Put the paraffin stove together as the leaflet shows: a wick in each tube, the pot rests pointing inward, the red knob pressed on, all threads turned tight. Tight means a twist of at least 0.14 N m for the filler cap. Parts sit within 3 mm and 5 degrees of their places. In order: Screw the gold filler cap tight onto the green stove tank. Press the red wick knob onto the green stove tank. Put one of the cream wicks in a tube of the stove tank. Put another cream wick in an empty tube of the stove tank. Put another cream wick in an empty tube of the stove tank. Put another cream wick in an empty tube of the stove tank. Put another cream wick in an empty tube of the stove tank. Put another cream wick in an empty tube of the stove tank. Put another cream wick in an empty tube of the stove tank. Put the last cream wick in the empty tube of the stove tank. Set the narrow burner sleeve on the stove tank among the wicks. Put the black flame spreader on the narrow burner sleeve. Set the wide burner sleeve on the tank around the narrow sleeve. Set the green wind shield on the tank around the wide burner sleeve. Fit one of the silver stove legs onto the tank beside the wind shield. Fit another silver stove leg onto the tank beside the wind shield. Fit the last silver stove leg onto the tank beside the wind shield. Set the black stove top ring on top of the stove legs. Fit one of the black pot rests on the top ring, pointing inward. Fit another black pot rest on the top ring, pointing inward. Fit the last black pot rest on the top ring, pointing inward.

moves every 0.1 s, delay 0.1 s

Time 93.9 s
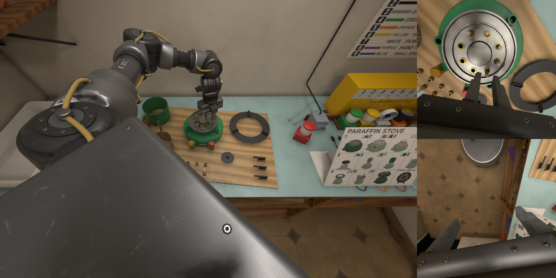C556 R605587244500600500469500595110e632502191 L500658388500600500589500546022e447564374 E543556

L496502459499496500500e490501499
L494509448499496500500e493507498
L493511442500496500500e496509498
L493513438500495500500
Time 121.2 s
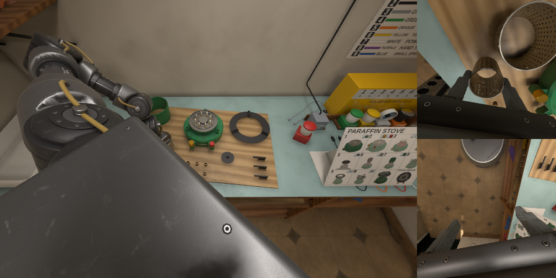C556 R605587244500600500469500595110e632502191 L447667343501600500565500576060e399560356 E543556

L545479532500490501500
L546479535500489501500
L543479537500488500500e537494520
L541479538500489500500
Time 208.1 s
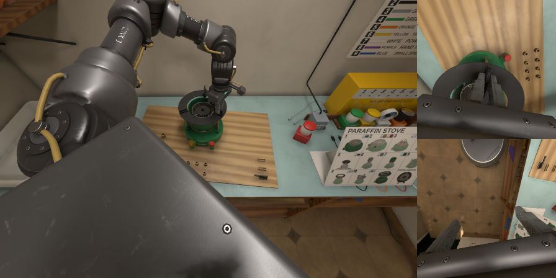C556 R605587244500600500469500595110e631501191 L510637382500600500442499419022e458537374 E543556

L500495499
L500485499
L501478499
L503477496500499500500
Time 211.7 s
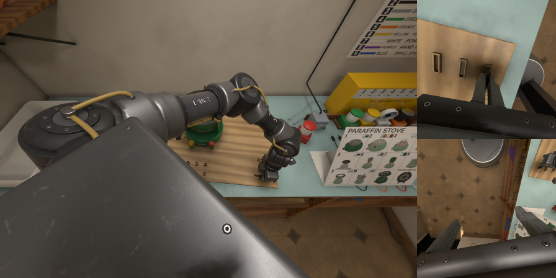C556 R605587244500600500469500595110e631501191 L564688323500600500491500400006e520581343 E543556

L499498500
L499488500
L499477501500499500500
L493466504500493500500
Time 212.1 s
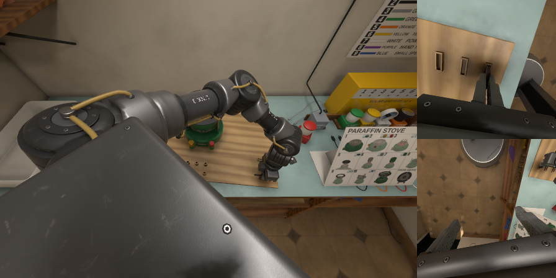C556 R605587244500600500469500595110e631501191 L563685324500600500491500400005e519579344 E543556

L486460507499485500500
L477464512499476500500
L470472515499469501500
L467477517500466501500
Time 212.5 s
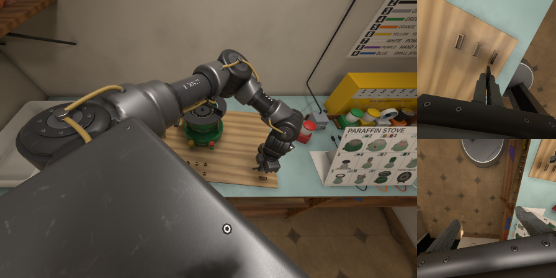C556 R605587244500600500469500595110e631501191 L556670327501600500517500402005e513570353 E543556

L467480517500466501500
L468481516500466500500e468489521
L468480516500466500500
L468480517499466501500e468483518
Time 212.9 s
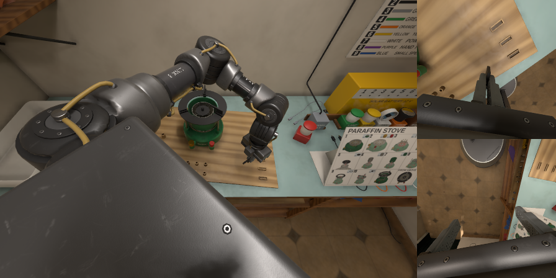C556 R605587244500600500469500595110e631501191 L541660335501600501568500426005e495565365 E543556

L467481517499466501500e469479516
L468481516500466500500e468481514
L467480517500465500500
L467480517500466501500e465482511
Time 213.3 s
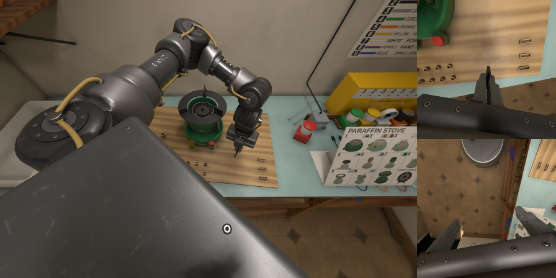C556 R605586244500600500469500595110e631501191 L527651342501600500595499469005e480557372 E543556

L467481517499466501500e466476509
L468480517500466500500
L468480516500466500500
L468480516499466501500
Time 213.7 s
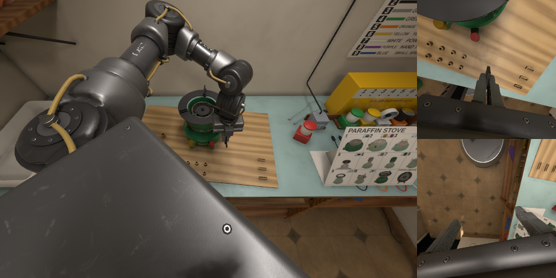C556 R605586244500600500469500595110e631501191 L513643349501600500598499518005e464549375 E543556

L468481517499466501500e462483501
L468481517500466500500e464478498
L469481517500466500500e460483497
L469482518500466501500e460489496
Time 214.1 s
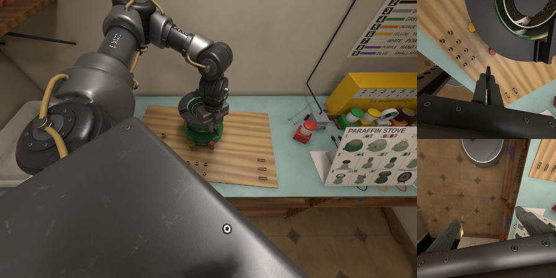C556 R605586244500600500469500595110e631501191 L501636356501600500581499559005e451543375 E543556

L469483519500466501500e461492494
L469485520500467500500e464490491
L470486521500466500500e465489490
L471487523500466500500e466495490
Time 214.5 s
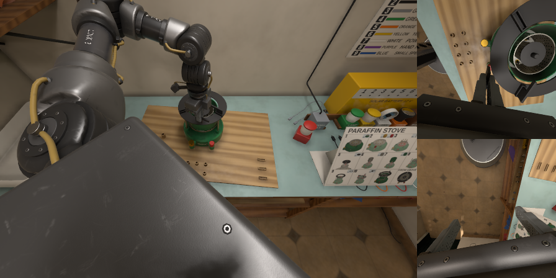C556 R605586244500600500469500595110e631501191 L488629364500600500542500591005e434539372 E543556

L473489525500466500500e470499490
L475493529500466501500
L477497532500466501500
L480503531500470500500
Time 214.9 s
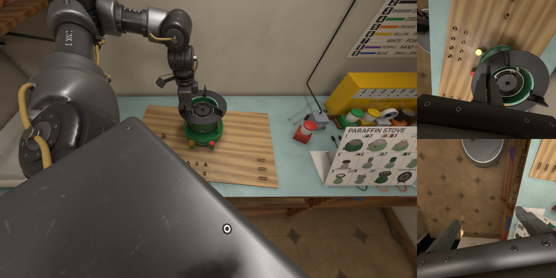C556 R605586244500600500469500595110e632501191 L477625375500600500492500600005e421538368 E543556

L482510527500474500500
L487517518501482501500
L494519510501490501500
L498513504
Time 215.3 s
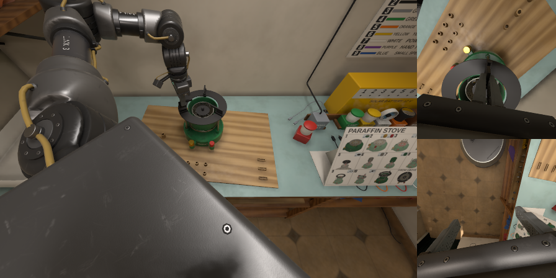C556 R605586244500600500469500595110e632501191 L470631385499600500459500591005e417542367 E543556

hold
hold
hold
hold
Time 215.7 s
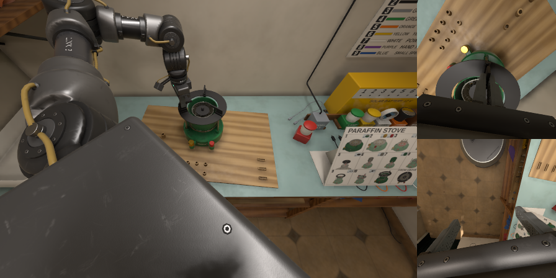C556 R605586244500600500469500595110e631501191 L470632386500600500458500591005e417542367 E543556

hold
L501501499
L501503499
L501505498
